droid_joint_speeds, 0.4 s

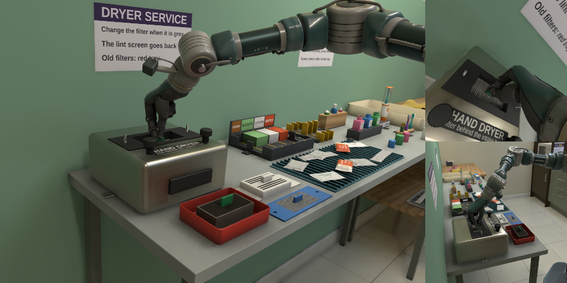R joints 106 51 -121 76 -112 57 -109, 675 -377 127, 0 -1 -100, 82 -57 1, 0, tips 13 45 124, 22 50 125, 7 51 125, -10 41 58, -22 41 52. Torso joints 705. Base. Camera 404 398 372, 17 -94 -30, -98 -20 8

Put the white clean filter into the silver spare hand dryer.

[0.11, 0.02, 0.04, 0.03, 0.06, 0.11, -0.09, 1.00, -0.008, -0.078, 0.036, 0.009, 0.049, 0.017, 0.005, 0.046, 0.019, 0.001, -0.001, 0.010, 0.000, -0.001, 0.007, 0.000, 0.000, 0.000, 0.000]
